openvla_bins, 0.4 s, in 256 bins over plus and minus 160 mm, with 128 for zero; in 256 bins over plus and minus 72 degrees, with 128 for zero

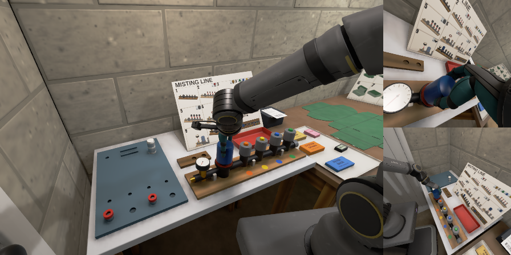R 108 67 562, 3 87 49, 34 -47 82, 45, tips 13 10 105, 20 68 106, 5 68 105. Camera 1283, -3 -87 -50

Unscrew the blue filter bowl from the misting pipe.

128 128 127 127 73 97 96 128 124 129 128 130 128 128 130 128
